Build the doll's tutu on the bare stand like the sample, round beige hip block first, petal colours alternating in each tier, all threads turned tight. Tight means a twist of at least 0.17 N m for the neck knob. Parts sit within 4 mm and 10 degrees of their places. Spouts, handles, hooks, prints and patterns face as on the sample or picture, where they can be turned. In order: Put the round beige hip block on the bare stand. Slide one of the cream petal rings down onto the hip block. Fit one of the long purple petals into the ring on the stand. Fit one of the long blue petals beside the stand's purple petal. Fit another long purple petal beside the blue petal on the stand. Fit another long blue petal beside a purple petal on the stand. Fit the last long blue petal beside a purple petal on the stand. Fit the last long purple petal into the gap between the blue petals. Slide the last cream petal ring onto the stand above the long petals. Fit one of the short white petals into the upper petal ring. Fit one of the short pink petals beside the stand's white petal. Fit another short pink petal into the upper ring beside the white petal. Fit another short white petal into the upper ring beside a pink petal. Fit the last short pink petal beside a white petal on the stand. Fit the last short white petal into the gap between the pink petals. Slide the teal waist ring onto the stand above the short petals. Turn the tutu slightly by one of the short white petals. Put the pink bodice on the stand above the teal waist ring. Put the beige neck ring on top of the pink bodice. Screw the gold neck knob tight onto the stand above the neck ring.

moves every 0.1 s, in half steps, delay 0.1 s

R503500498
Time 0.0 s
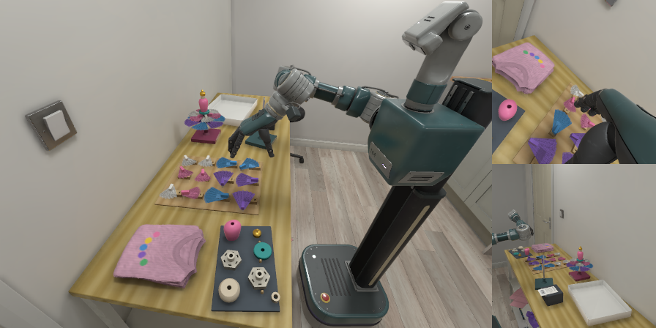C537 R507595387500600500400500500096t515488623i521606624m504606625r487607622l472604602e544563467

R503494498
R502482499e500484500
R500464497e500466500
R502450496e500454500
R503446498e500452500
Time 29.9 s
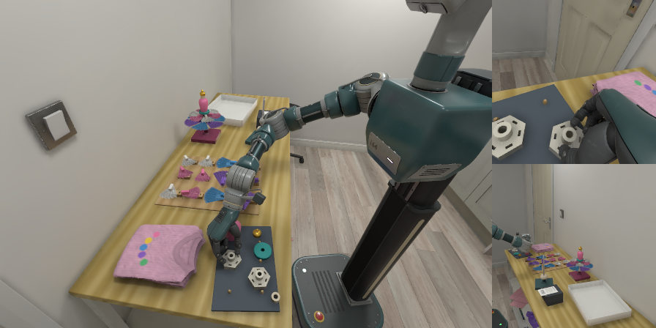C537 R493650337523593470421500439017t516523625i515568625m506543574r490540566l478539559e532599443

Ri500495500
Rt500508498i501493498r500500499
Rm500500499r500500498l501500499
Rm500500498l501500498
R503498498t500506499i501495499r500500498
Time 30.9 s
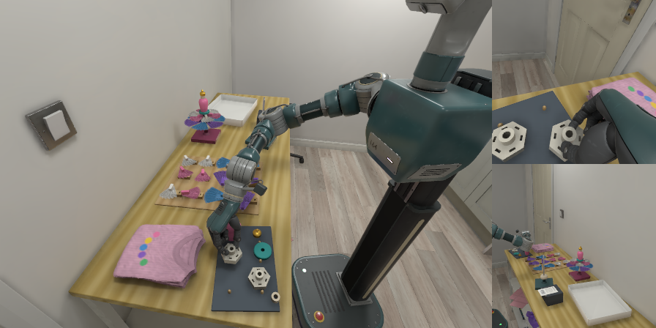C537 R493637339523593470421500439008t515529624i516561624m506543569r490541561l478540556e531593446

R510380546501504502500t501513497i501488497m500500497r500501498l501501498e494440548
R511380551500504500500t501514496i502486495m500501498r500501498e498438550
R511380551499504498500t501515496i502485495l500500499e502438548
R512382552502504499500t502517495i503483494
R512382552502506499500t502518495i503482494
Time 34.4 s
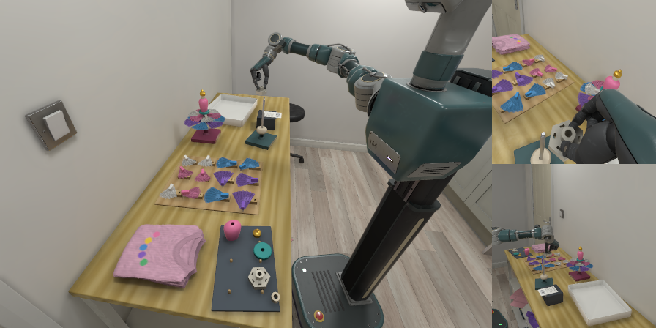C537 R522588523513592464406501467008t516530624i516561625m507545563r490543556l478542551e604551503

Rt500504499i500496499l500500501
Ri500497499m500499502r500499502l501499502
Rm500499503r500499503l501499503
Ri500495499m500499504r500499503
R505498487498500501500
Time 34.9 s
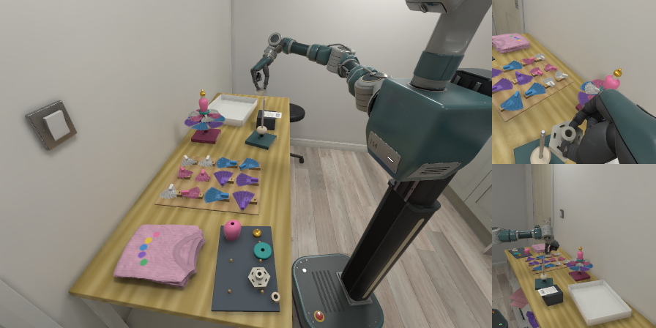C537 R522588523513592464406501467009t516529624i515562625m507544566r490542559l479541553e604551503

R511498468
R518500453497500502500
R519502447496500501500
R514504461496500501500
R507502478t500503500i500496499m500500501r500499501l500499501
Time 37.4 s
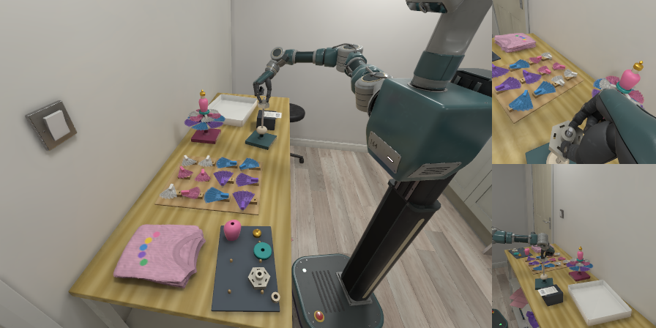C537 R526605512512591461406499467008t516529624i516562626m506543570r490541563l478539557e612549503

R500580497i500496498
R500580497
R500576497
R500572497
R500558497t500507499i501494499m500500499r500500499
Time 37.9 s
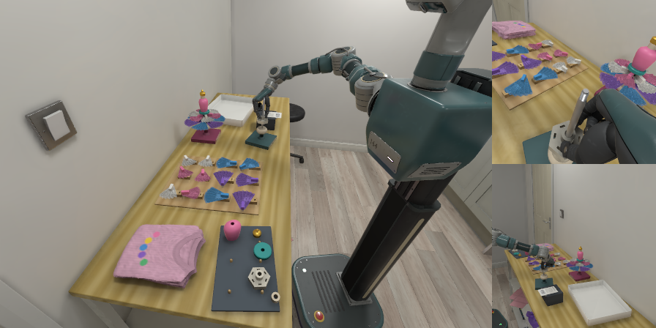C537 R526625512513591461406499467009t516529624i515561625m507544569r490541561l479540555e607552503

R500538497t500508498i501493498m500500498r500501498l500500499
R500518497m500500497l500500498
Ri501494498r500501498
Rt500507499i501494499
Rt500508498i501493498l500501499
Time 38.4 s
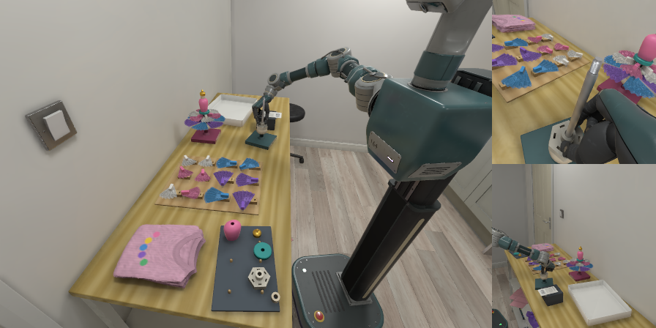C537 R526630513512591461406499467008t516529624i515561625m507544566r490542558l478541553e605554504

Rt500509498i501491498m500501498r499500498l500501499
R500500497t500510497r499501498l500501498
Rm500501498
Rm500500498r500501499
hold
Rt500506499i501494498
Rt500501500i500499500m500500501
Rt500499500i500501500
Rt500499500i500502500
Rt500498500i500502500
Rt500497500i500503500
Rt500495500i500504500
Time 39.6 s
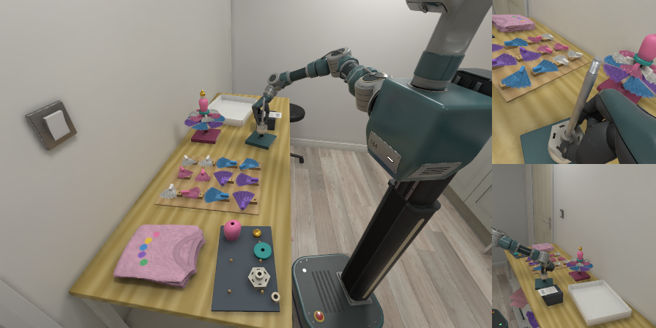C537 R526630513512591461406499467011t517528624i515563626m507545564r490543557l478541551e605554504

Rt499495500
hold
Rt499496500i499501500
R501494502
R498486514
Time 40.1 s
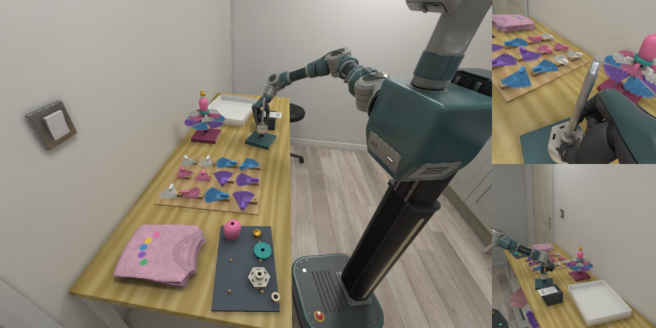C537 R525631512512591461406499467016t517524624i515567625m507545564r490543557l478541551e605554504

R480478524t499499500i500502500m500500502r500499501l500499501
R449478531500496500500t499503500m500499505r500500503l501498503
R421488516501486502500i500501500m500500505r500498506l501498505
R402506476503474500500m499501504r500499504l500499504
R404518433506466501500t500502500m499501504
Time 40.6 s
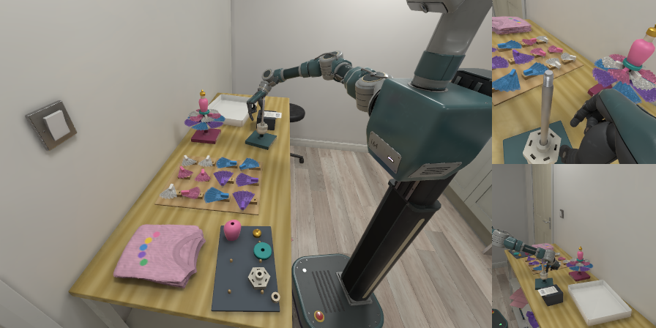C537 R514627518514592462408498461017t515524624i515569625m507544568r490542561l479539555e588560502

R415518403506462501500m500500502r500500502l500500502
R434514388505460504500m500500502
R451512378503460505500m500500502r500500502l501500502
R472512373503460505500r500500502l501500502
R494508370502460503500e474500491
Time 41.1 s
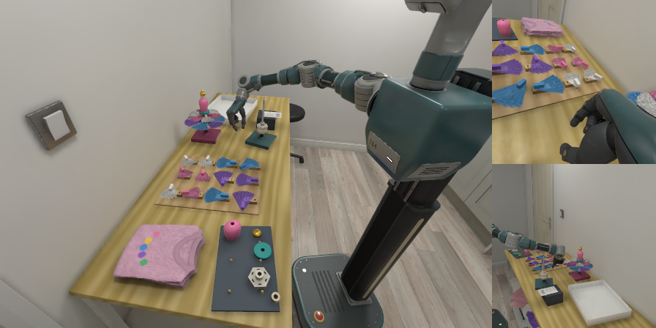C537 R496632495523593472425499434016t515525624i515569626m506545571r490541564l478539558e573565498

R513506369502460503500m500500501
R525504368503460505500r500499501
R530506369503460505500m500499501
R530504369502460503500r500499501
R530504369502460503500m500499501e468506486
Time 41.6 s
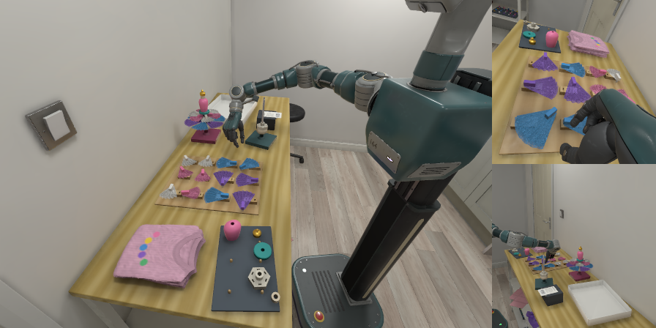C537 R499634459529595485456499410015t515525624i515569626m506544573r490540566l479539559e569565496

R530504369501460504500m500500501e460504481
R531506373501464504500e455506478
R530510379500470503500
R525514397500478503500
R518520429
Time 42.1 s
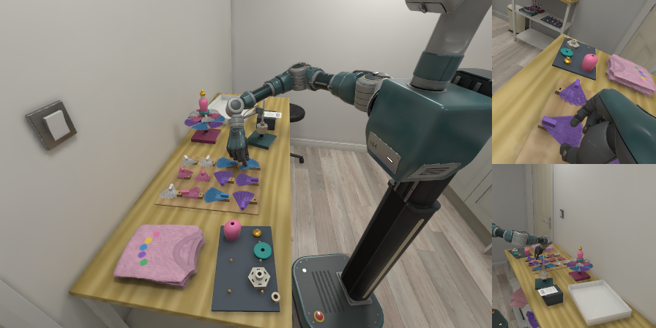C537 R506636427529596496487499401015t515525624i515568625m506543574r490540566l479539559e559567491

R511520460500496500500
hold
R504502495
hold
hold
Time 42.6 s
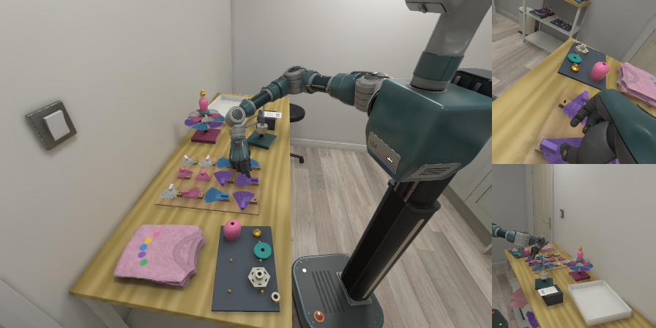C537 R508640420529596497490500400015t515525624i515568625m506543574r490540566l479539559e557569489

R512510504t499503500i500496500
R523524508t499504500
R528532512502500499500t499500500i500498500
R527530511t501509498i502490497m500500499r500500499l500500499
R521526505t500501500i500499500m499500500r500500501l500500501
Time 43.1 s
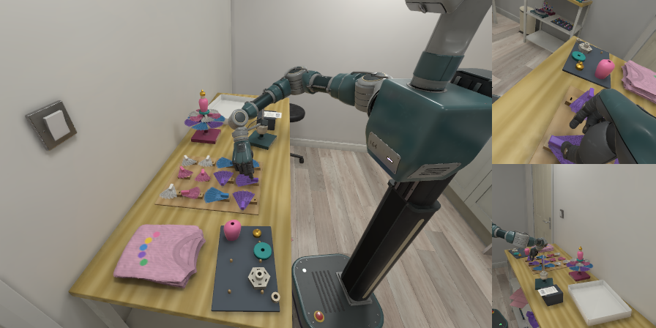C537 R511644422529596497490500400011t515528624i515565626m506543574r490540566l479539559e559570491

R513524501t501506499i501493498m500500499r500500499l500500499
R506520498t501511497i501488497m500500497r500500497l500500498
R503516498t500498501i499503501m500500501r500501500l501500500
R500508497r500500501l500500501
Rt499494502i499509502m500500502
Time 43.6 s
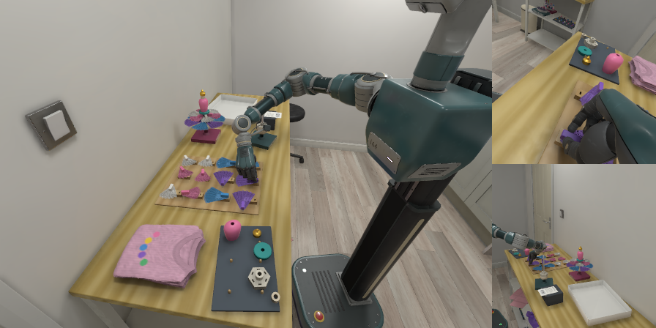C537 R514649423530595497490500400001t516534623i516557624m506543572r490540564l479539558e560571491

Ri499504501l500500501
Rt500499500i500501500
hold
hold
hold
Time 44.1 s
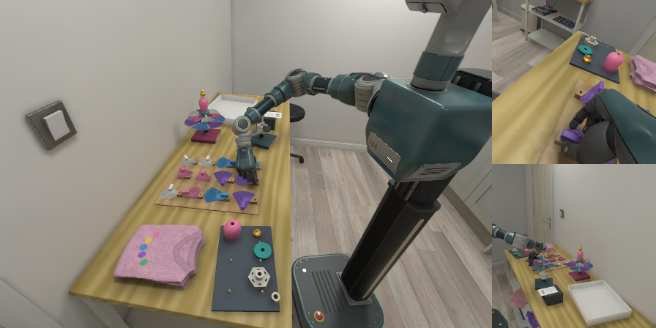C537 R514650423529596497490500400009t515529624i515564626m506544574r490540566l479539560e559572491

hold
Rt500505500i500495500
hold
Rt500505500i501494500
Rt500505500i501495500
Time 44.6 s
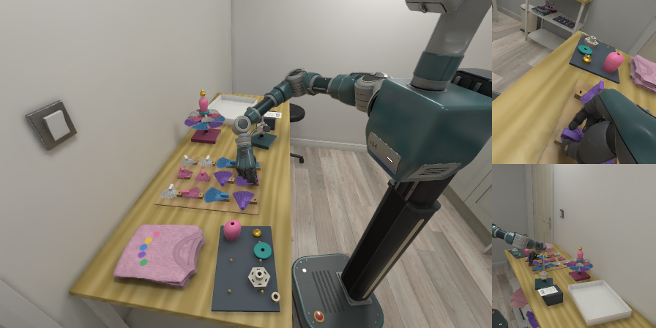C537 R514650423529596497490500400005t515532624i515561626m506543574r490540566l479539560e559572491

R502500499t500503499i501496499
Rt500507498i501492497m500500497r500500497l500500498
R502492499l501500497
R502474499m500500497r500500497e503484505
R495454513501504502500t500508497i501492497m500500497r500500497l501501497
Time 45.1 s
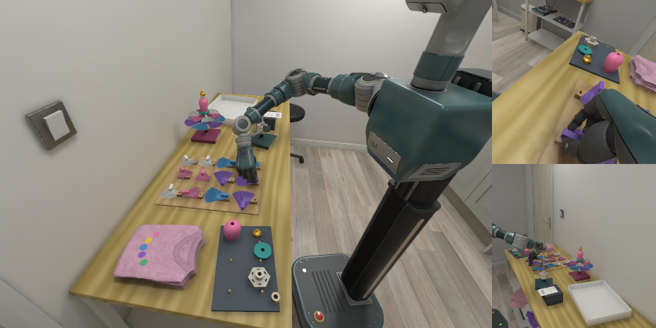C537 R514650423530595497490500400002t516534625i516559626m506544572r490540564l479539558e560572491

R485442545500508500500t500510497i501491497m500500497r500500497
R475444579500514500500t501507498i501494498m500500497l500500498
R464456606500524500500t501504499i500497499m500500497r500500497l500500498
R459468619500532500500m500500497r500501498
R457474623497534500500l500501499
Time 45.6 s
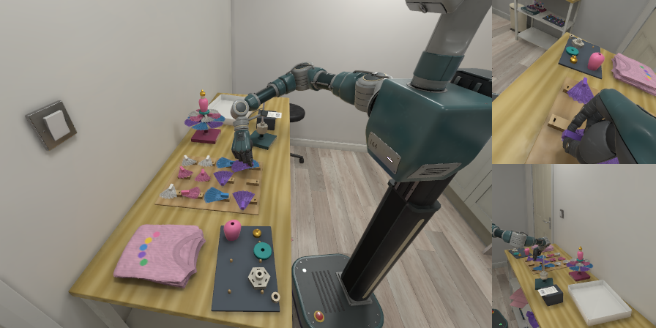C537 R507637440529596493477500403001t515535624i516557625m506544567r490540560l479540554e569565496

R458476622498536501500t502505499i501496499l500501499
R464474623500536500500r499501499e520488508
R481474626500536500500t502506498i501495498m500501499e521486510
R501474626500534500500t501505498i501496498
R522474626500536500500t500504499i500497499
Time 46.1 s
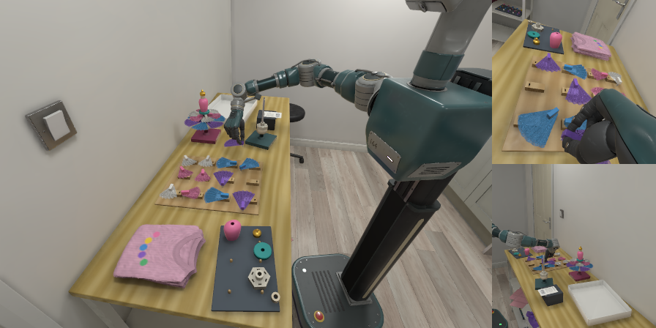C537 R499631473525595483447499415001t515535624i516557625m506544566r490541558l478541553e576562499

R542474622500536503500
R556474619500536503500
R561474616500534500500t501504499i500495499m500499501
R561478611500532500500
R560484607500528500500
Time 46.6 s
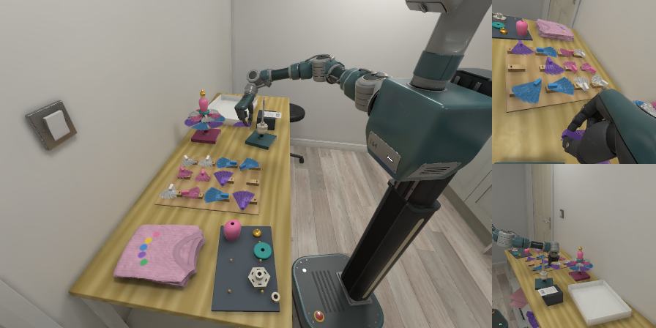C537 R509625501518595476425497434001t515535624i516557625m507545565r490541558l478541553e589559503

R556494588500520500500
R544508550t501506499
R528516515
R512510499
R505502497
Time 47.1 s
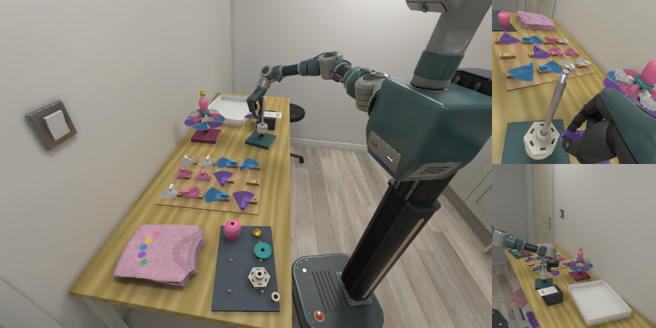C537 R521625519514595473416497445000t515535625i516557625m507544566r490541558l478541553e596556503

hold
hold
hold
R502498496501502502500
R505498494505504504500
R512498489509506509500e537494504
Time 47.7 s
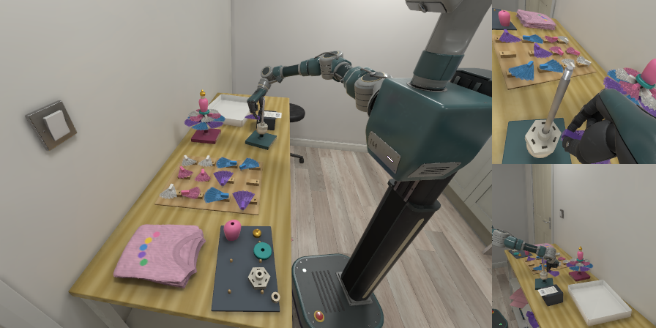C537 R521625519513596474416497446000t515535625i516557625m507544566r490541558l478541553e596556503

R514498488511508512500
R514498488512508514500
R511500492509506509500
R507504495
R500506497
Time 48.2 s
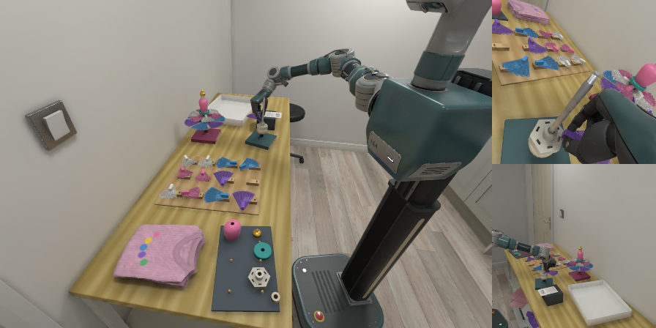C537 R523625518504598481413494450000t515535625i516557625m507544566r490541558l478541553e607554504

R500506497
R502504496
R504504495
R504504495
R504506495t501506498i501494498
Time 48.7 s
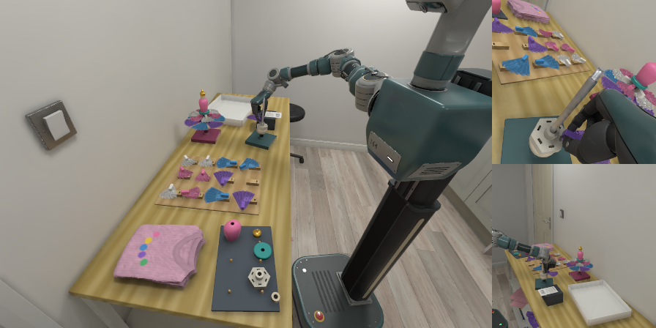C537 R523627517504598481413494450000t515535625i516557625m507544566r490541558l478541553e607554504

R500506497t501505498i501495498
R500506497
R499508498
R500510497r500501500
R502508499
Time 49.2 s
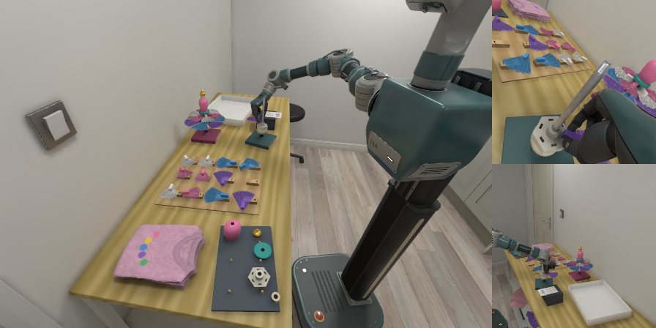C537 R523630517504598481414494450000t515535624i516557625m507544566r490542558l478541553e606554504

hold
hold
hold
hold
Rt500504499i500496499
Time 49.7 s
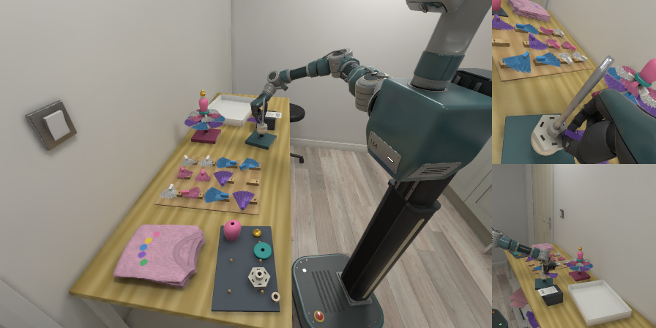C537 R523630517504598481413494450000t516535624i516557625m507544566r490542558l478541553e606554504

R500500497t500501500i500499500
Rt500499500i500501500
Rt500499500i500501500
Rt500498500i500502500
Rt500497500i500503500
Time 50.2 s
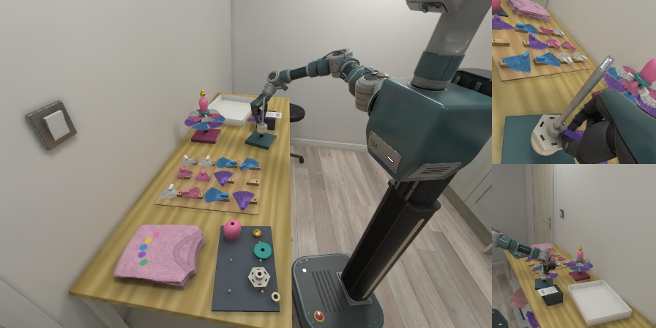C537 R523630517504598481413494450002t516534624i516558625m507544566r490542558l478541553e606554504

Rt500496500
hold
R502496496t500497500
R502482496
R497468495
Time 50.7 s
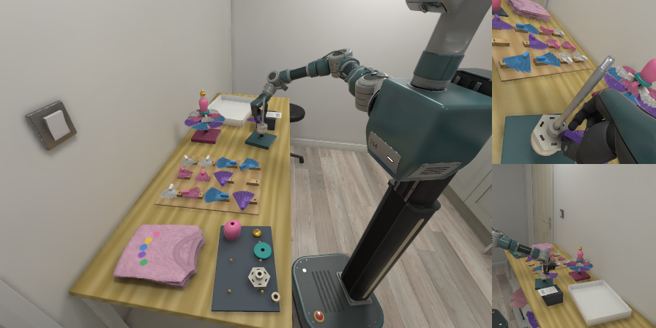C537 R523629517504598481414494450007t516530624i516561625m507544566r490542558l478541553e607554504

R471466479500494500500t499500500i499501500m500499503r500500502l500500502
R440474459500486500500i499502500m500500505l500500503
R411492443499472496500m500500505r500497504l500499503
R399508436498462494500m500500505r500498504l500500503
R393518431498456494500m500500502r500499504
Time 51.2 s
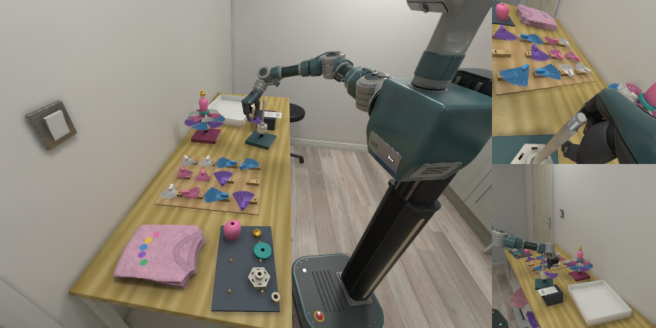C537 R507625507510598482424496436008t515530624i515563625m507543572r490540562l478540556e591558503

R398518427498456494500m500500502r500501503l500500502
R413518414498456494500r500500502
R431518402499458496500m499500502r500500502e383524448
R458518388501458494500
R477516380501456494500l501500501
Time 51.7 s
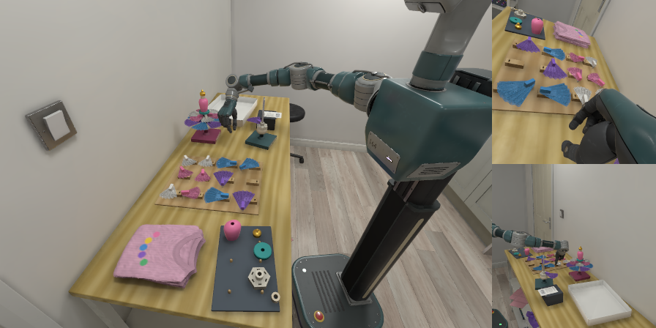C537 R487630488520597486450498413008t515530624i515563625m506543574r490540566l478540558e564565494

R493518375501456494500
R498518375501458494500l501499501e450510464
R501520382501464494500e453510464
R500522395502472496500e459512465
R503524427500484497500e473514475
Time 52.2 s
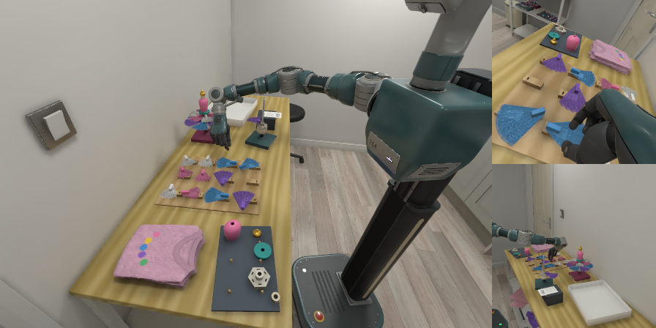C537 R485636455530595497486501401008t515530624i515563625m506543574r490540566l479539559e548569483

R505522458
R503514483
R503504493500500500500
hold
hold
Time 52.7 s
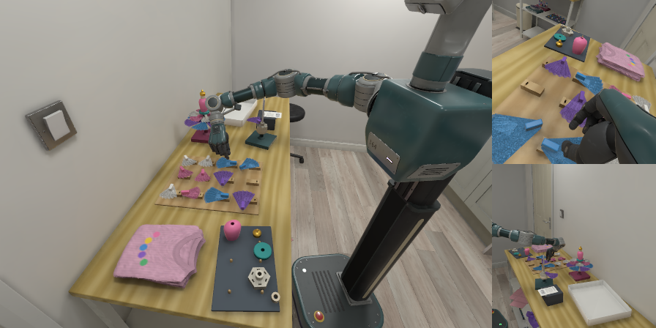C537 R485639450530595497489501401008t515530624i515563625m506543574r490540566l479539559e547570482

R512512504501500502500i500501500
R523526508
R529532509502502503500
R527530508
R521526502
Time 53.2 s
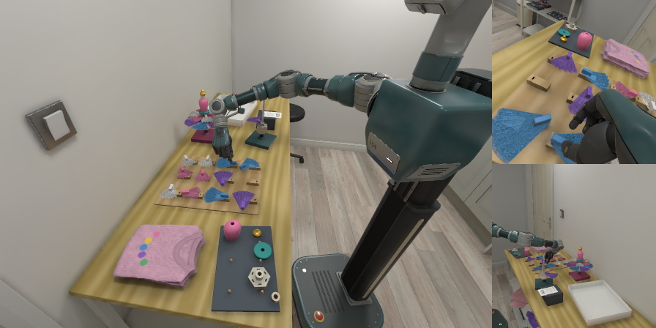C537 R489645452529596498488502401008t515530624i516564625m506543575r490540566l479539559e551571485

R513524498
R505520497
R503516498
R502508499
hold
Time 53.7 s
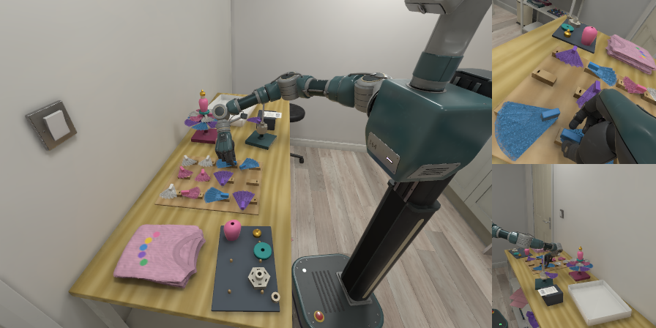C537 R491650452529596498488502401008t515530624i516564625m506543575r490540566l479539559e551574484

hold
R503500498
Rt501502500i500498500
Rt500504500i500496500
Ri499501500
Rt500504500
Rt500505500
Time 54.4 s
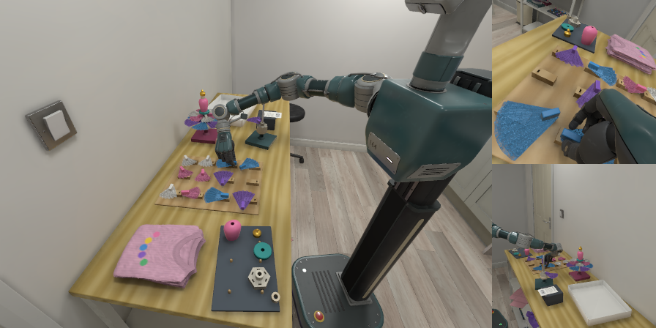C537 R491650452529596498488502401006t515532624i515563625m506543575r490540566l479539559e551574484

Rt500502500i500501500
Rt500503499i501495499m500500499r500500499
Rt501508497i502490498m500500497r500500497l500500498
R502496496t501512496i502487496
R503482498m500500497r500500497l501500497
R502462503m500500497r500500497
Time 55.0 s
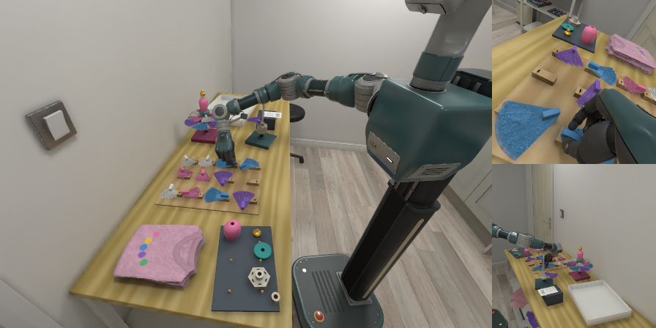C537 R491650452529596498488502401002t516534624i516560625m506543572r490540564l479539558e551573485

R499438530498510501500i501491497m500500497l501501498e517472517
R500426563498522501500t501506498i500496499m500500497r500500497l501501498e531466527
R500432595498542501500t501502499i500499500m500500497l500500498e550470536
R501446609498558501500m500500497r500501497l500500498e559476539
R500454615500568500500l500501498
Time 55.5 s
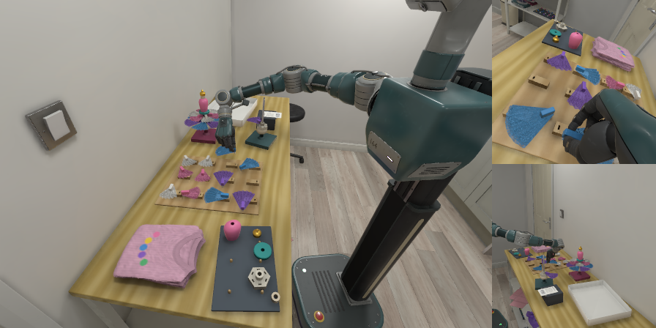C537 R490635466527596491468501405000t515536623i516559624m506544568r490540560l479540554e561566493

R500454612500570500500t500503500l500501499
R502454608498568501500r500501500
R508458609498568501500
R521462610498570501500t501504499i500497499
R537466608498570501500
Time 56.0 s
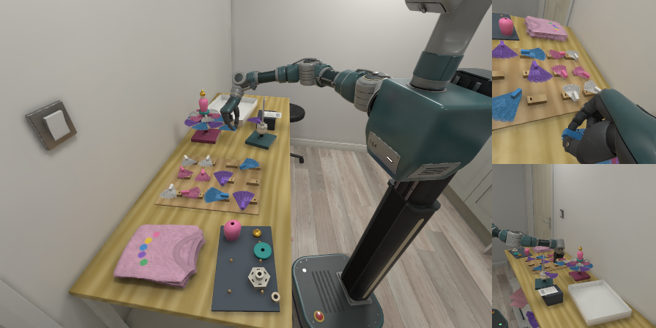C537 R490624495516596476419499442000t515536624i516559624m506544566r490541559l479541553e579561500

R557470602500568503500
R571476594501568502500
R583480584501570502500
R592482572501570502500e621472498
R604486552500568503500
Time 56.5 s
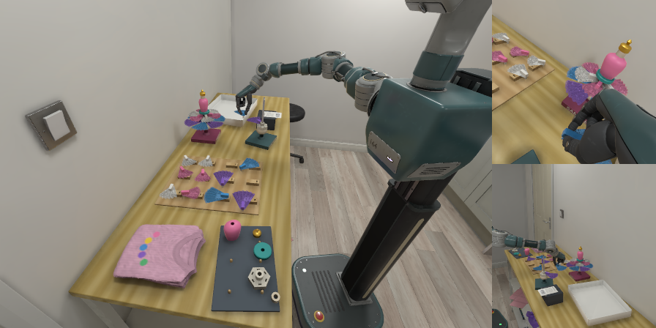C537 R504619518500596472400498494000t516536624i516559624m506544566r490542559l479541553e601555504

R611494530498566501500t500505499i500496499m500501499
R605514497500558500500t501506498i501494499r499501499
R587532471500544500500t500507498i501493498m500501498r499501498l500501499
R550542460500524500500t501506498i501494498m500500498
R516538467500510500500t501507498i501493498r500501498l500501498
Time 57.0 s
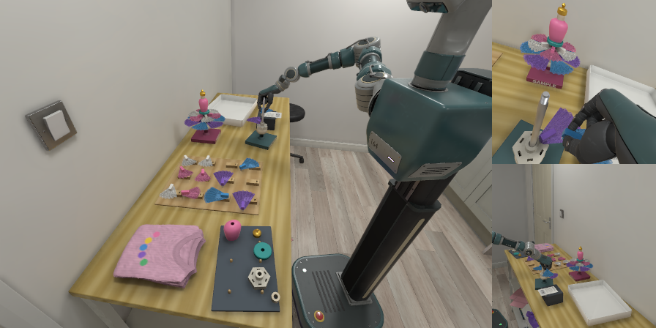C537 R531621523483596477412496548000t515537624i516558625m506545565r490542558l478541552e629538497

R496524481t500503499i500498499l500500499
Rm500500501r500500501l501499500
Rl501499501
Ri500496499m500500502l501499502
hold
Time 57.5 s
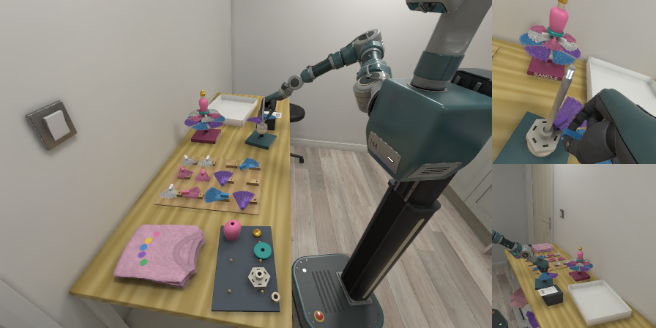C537 R531625520483596478413496550000t515536624i516559624m506545565r490542558l479541552e627536497

R497500492504504495500e481482501
R496500488509506491500e457452498
R493502480511508488500e448444495
R494502477511506488500e464470498
R495502482510506490500e490500502
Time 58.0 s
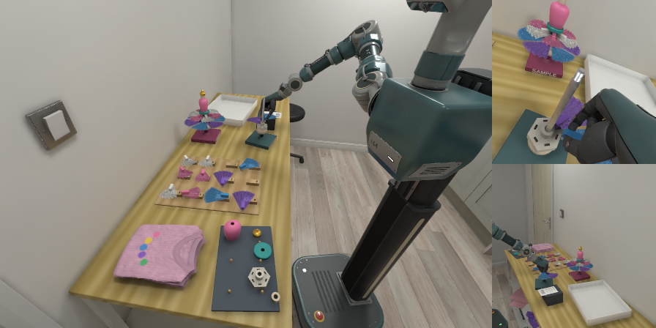C537 R531625518489598484415499553000t515536624i516559625m506544566r490543558l479541553e619527496

R498502490e498510504
R499506496e495508503
R500508497e493506505
R500508497e493506505
R501506494e495506503
